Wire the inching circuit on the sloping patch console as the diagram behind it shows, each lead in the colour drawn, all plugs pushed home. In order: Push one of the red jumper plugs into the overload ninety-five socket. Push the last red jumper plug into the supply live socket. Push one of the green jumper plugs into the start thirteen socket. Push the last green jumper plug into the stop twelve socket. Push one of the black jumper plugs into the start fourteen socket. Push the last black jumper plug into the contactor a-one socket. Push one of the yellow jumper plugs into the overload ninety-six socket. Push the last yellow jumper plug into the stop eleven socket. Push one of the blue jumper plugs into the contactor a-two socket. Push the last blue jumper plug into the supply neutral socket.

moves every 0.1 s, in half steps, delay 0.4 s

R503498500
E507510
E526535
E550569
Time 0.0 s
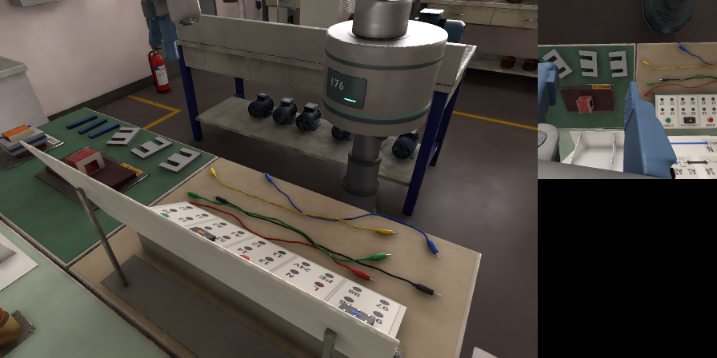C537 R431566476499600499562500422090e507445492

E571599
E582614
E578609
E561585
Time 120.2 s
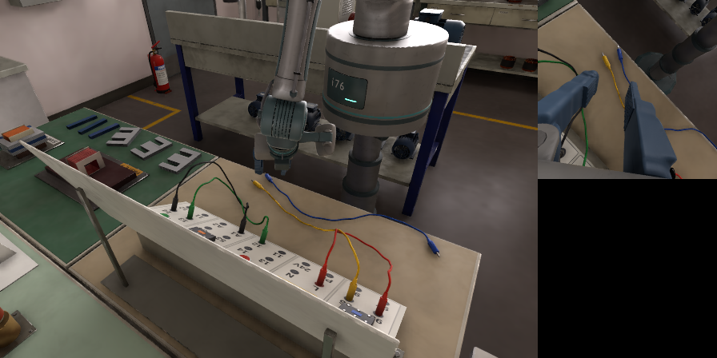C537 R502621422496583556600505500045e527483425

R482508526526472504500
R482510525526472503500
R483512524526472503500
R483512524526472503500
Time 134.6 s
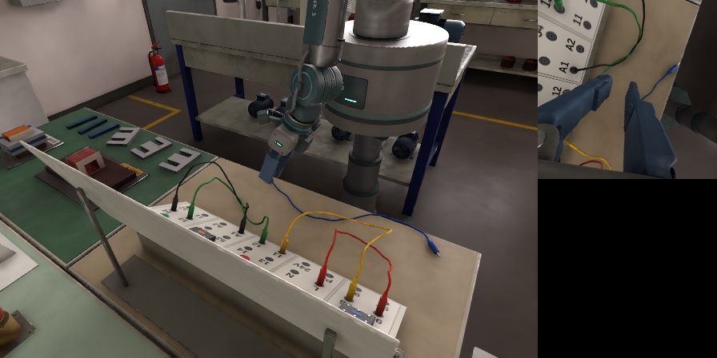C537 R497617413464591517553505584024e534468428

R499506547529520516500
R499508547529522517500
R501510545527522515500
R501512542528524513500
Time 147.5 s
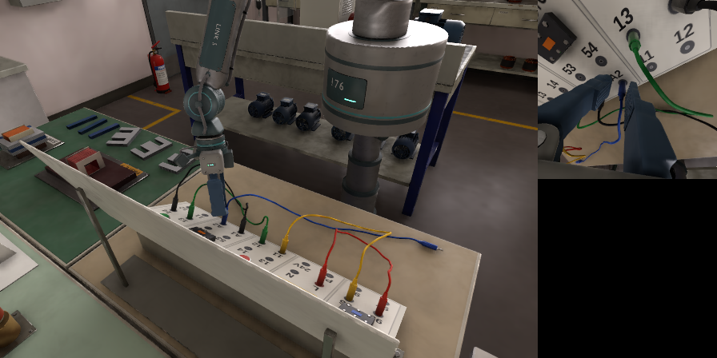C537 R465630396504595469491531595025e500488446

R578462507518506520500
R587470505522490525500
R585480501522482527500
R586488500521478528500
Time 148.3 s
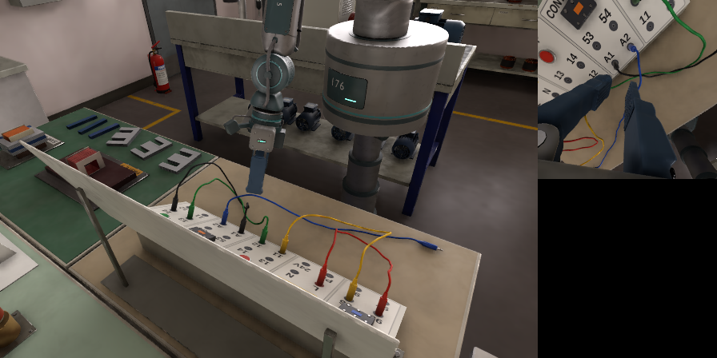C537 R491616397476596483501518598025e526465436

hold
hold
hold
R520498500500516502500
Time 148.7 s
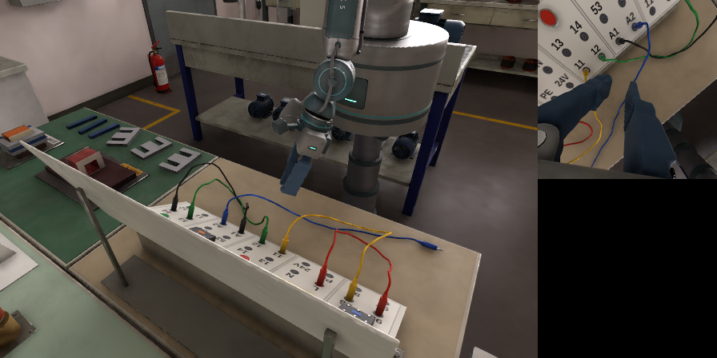C537 R507615397463593493503509600025e540464428

R540496500501532506503
R546498499501540506500
R539498500499540506519
R532500501499540504500
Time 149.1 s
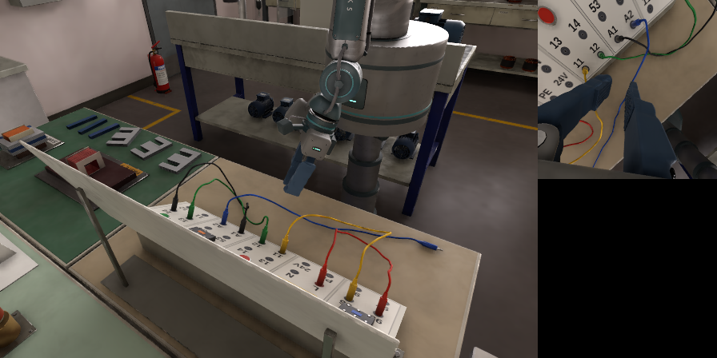C537 R507615397462592494505509600025e542464427

R530498501498540501500
R532500502499538498500
R535500500499538498500
R534500501501540497500
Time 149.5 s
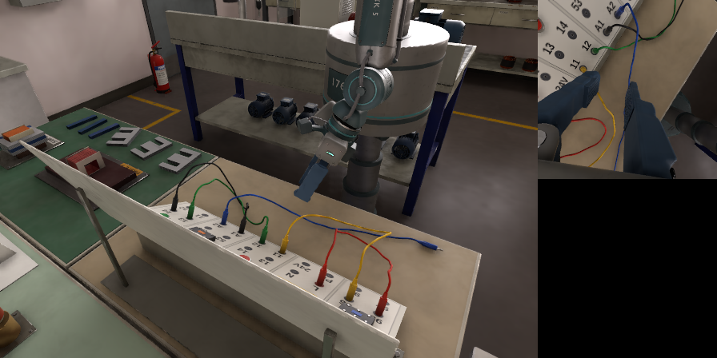C537 R516615396458591505533509594044e551466422

R531500501499540496500
R531502501499538496500
R531502502500538494500
R530500501501540493500
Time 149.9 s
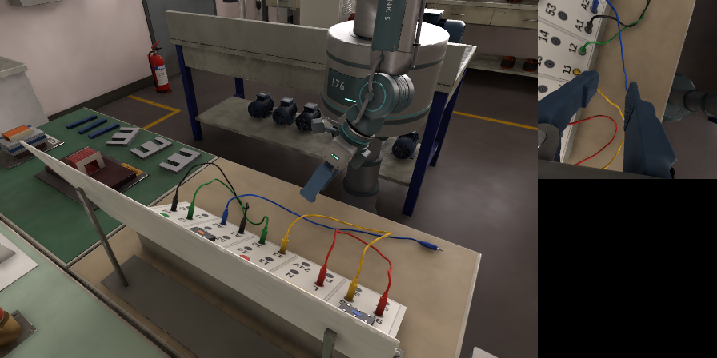C537 R523615396462591516558510581044e556468420

R529500501499540492500
R529502502499538490500
R530502500500538488500
R529502499502538487500
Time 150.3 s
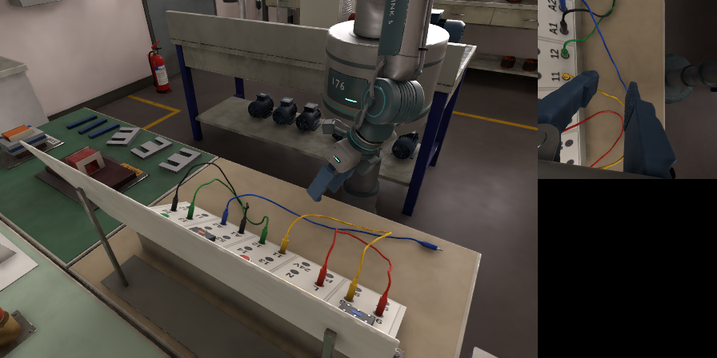C537 R530616395471592526579507561044e557470418

R529502499501538487500
R530502500500536487500
R529500502502536486500
R529500501502538484500
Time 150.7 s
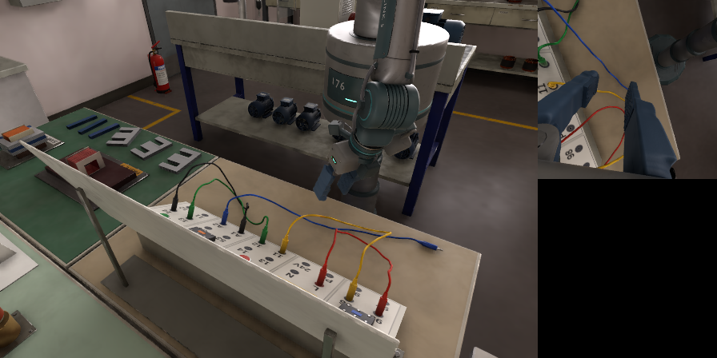C537 R537617395489594533595500532044e555473417

R527502499501538484500
R527502498502536484500
R528502499504536484500
R528502500503536482500
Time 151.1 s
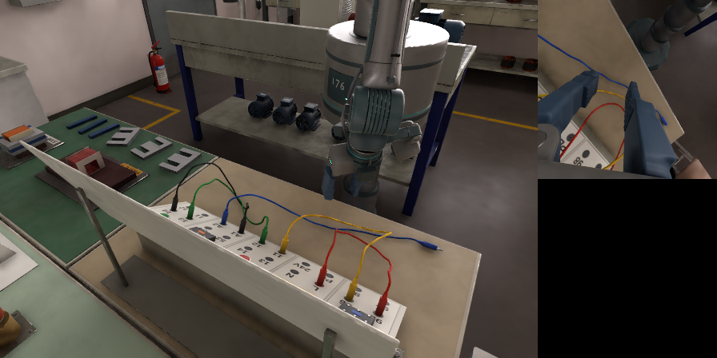C537 R542618394505593535599491509044e552475417

R526500498502536482500
R526500497504534480500
R526500496505534480500
R526502498504534482500
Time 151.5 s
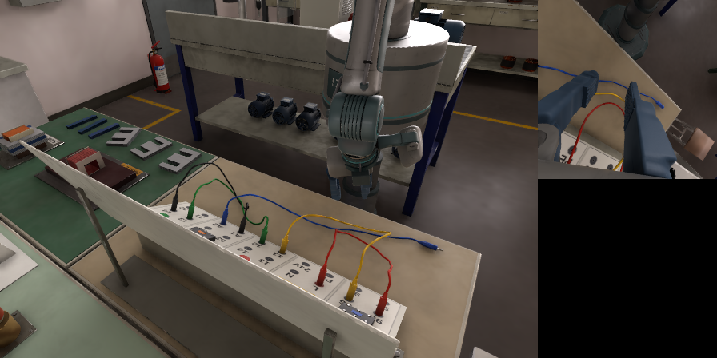C537 R548619393525591533596480482044e548477417

R526500497504534481500
R526500498505534479500
R524502498506534479500
R524502497506534480500
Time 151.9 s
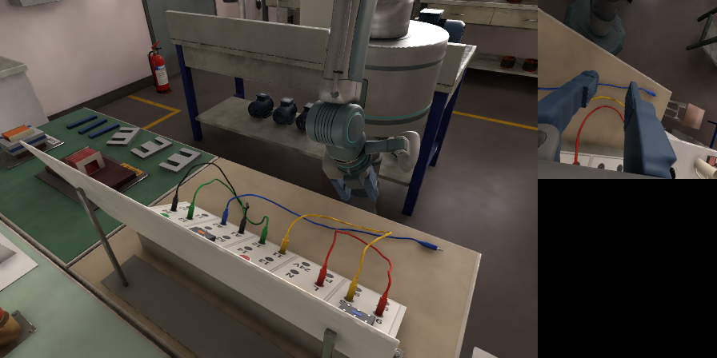C537 R553619392545585527585469458044e542481418

R524502496506534480500
R524500498505534480500
R522500497506534479500
R522500497506534479500
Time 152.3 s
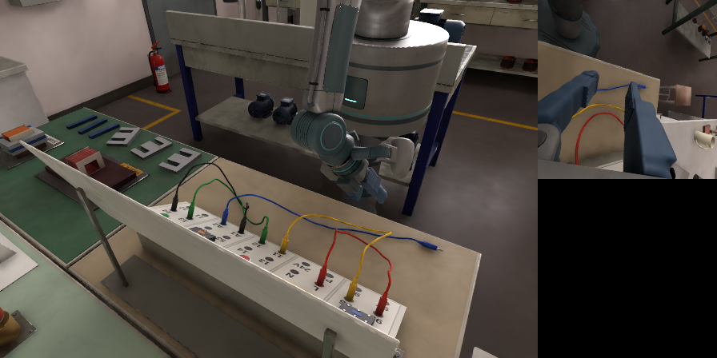C537 R558620391562576517567460437044e536485419

R521502495507534478500
R522502496507534478500
R520502496507534480500
R520502496507532480500
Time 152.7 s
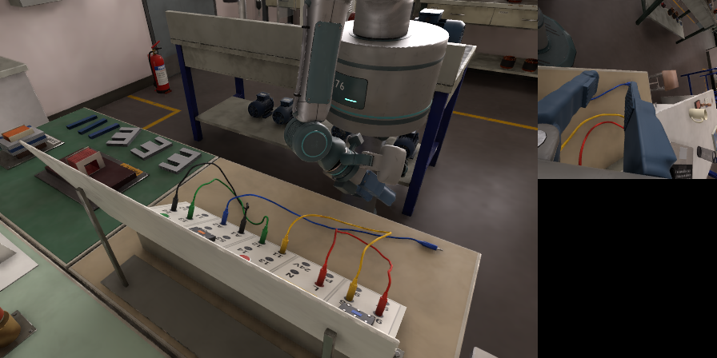C537 R563621390575566503543455421044e531490419

R520504496508532479500
R519504494509534481500
R517504494509534481500
R518506496509534482500
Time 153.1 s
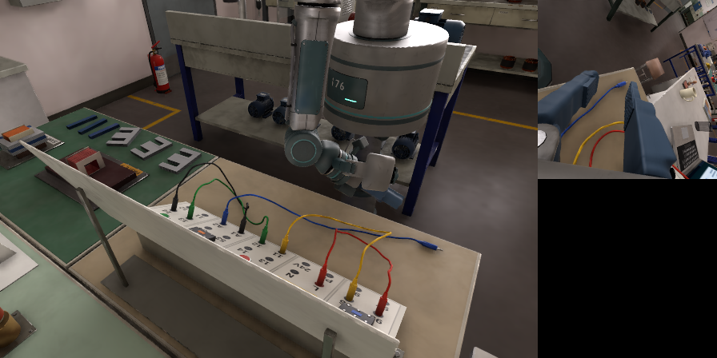C537 R568622388583554487515456412044e527496420

R518508495511534481500
R518508495510534481500
R519510497511534483500
R518512495510534485500
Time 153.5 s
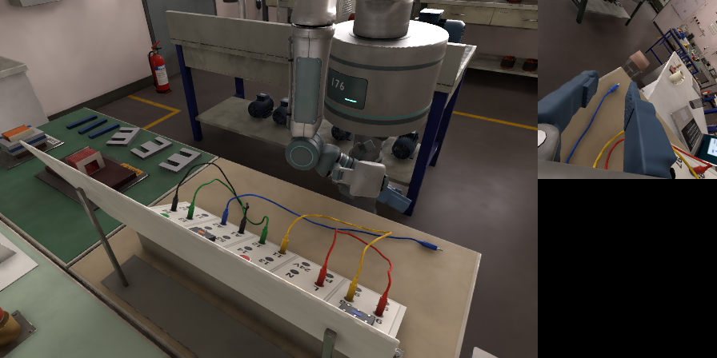C537 R571623386585543470487461409044e524502420

R518516495511536487500
R516522495512536488500
R515530498511534488500
R513534498509528492500
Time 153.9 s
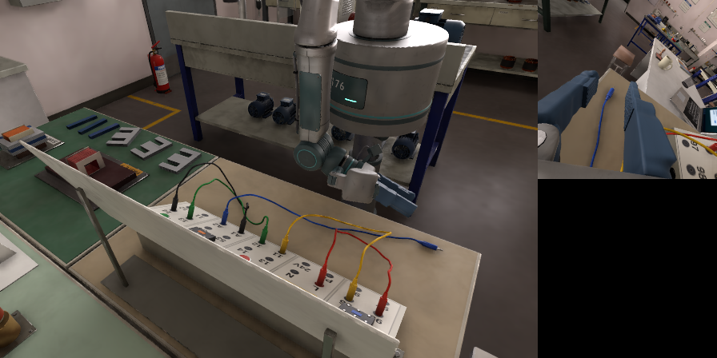C537 R575626385580535452460472413044e524508420

R509534498506522495500
R506524501503512500500
R501514501
R500506503500502500500
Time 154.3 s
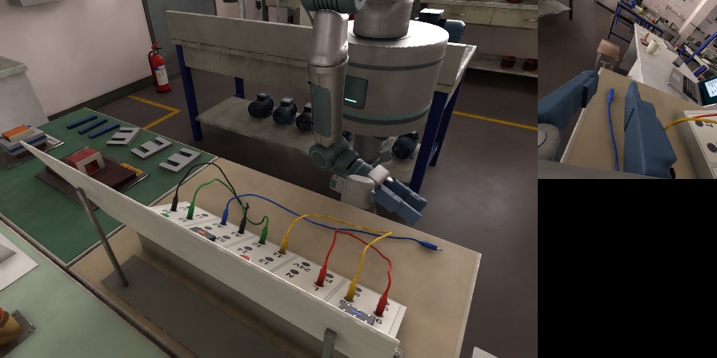C537 R578632384569533436437484424044e528515417

hold
hold
hold
hold
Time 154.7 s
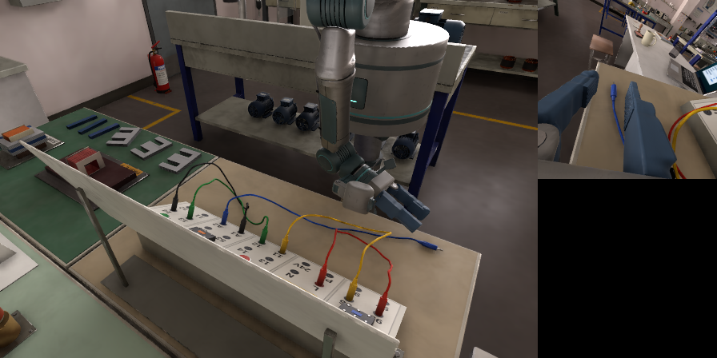C537 R579637383564534431431486429044e531522415

R510502496500496500475
R523506489500494500500
R531512486500492500500
R532516487500490500500
R527522488500488500500
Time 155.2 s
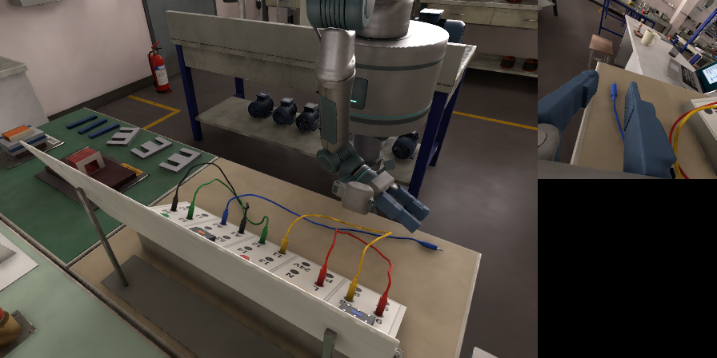C537 R579637383564534431431487429044e531522415

R522526491500488500500
R513524497
R506518501
R501510502
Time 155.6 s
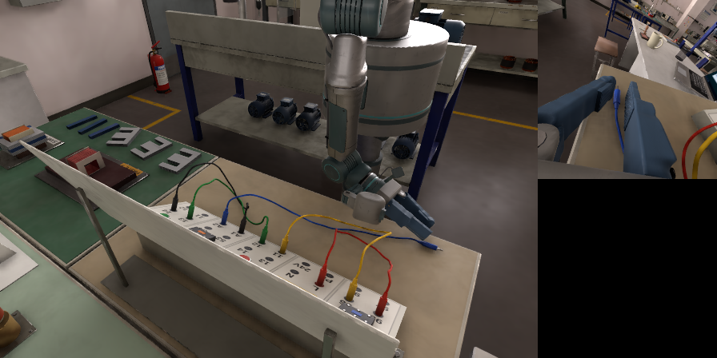C537 R586641380569534436436487424019e536524413

R501508502
R501506502
R500506503
hold
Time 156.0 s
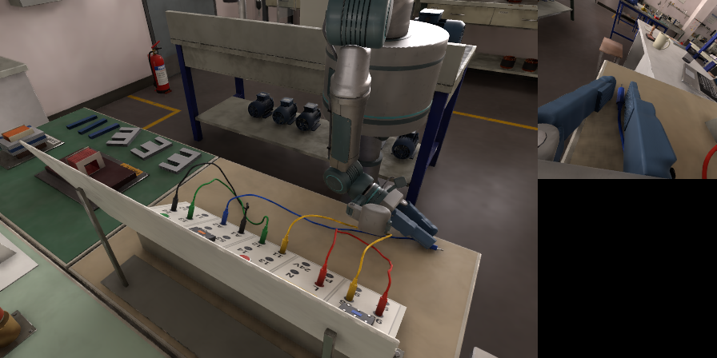C537 R588646378572534439439487422019e539529412

R500506503501500502500
hold
hold
R500506503500500503481
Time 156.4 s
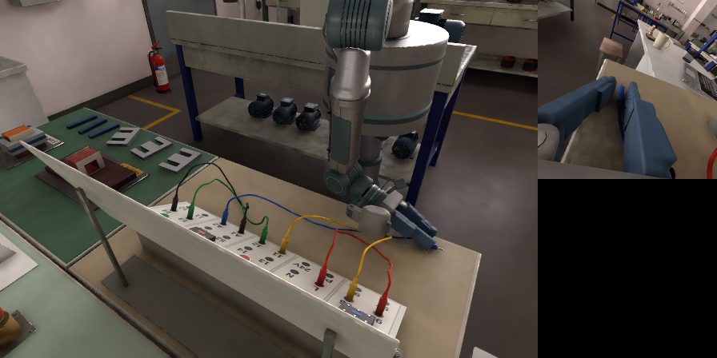C537 R588647378572533439439488422019e539531412

hold
hold
hold
hold
hold
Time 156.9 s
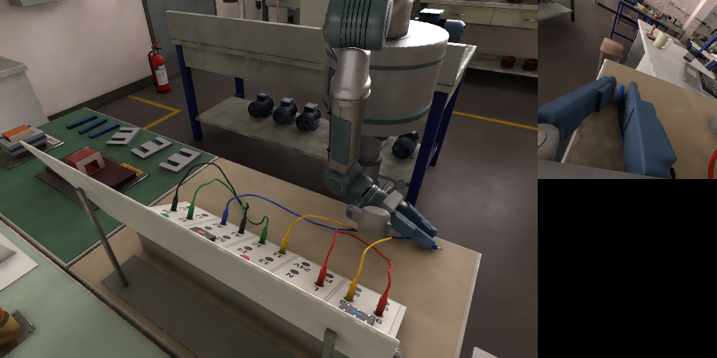C537 R588647378572534439439489421019e539531412

hold
hold
R496494498
R496484498
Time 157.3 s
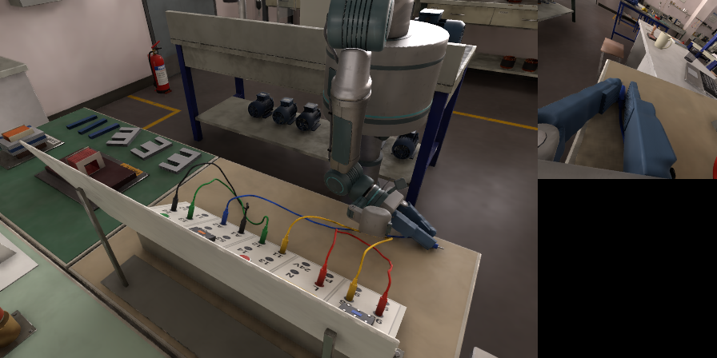C537 R589647379572534440440489421011e539531412

R494460500500500503500
R493436501504498504500
R479418498514496512500
R468414495520494519500
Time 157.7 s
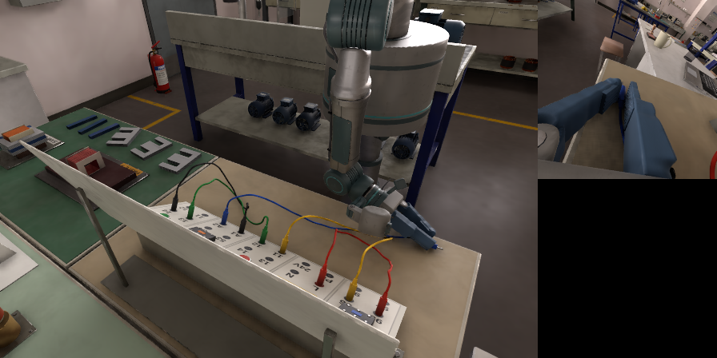C537 R588647378572535439439488421011e539531412

R456424492522494526500
R450438491520494529500
R444450490520496532500
R442458489518498535500
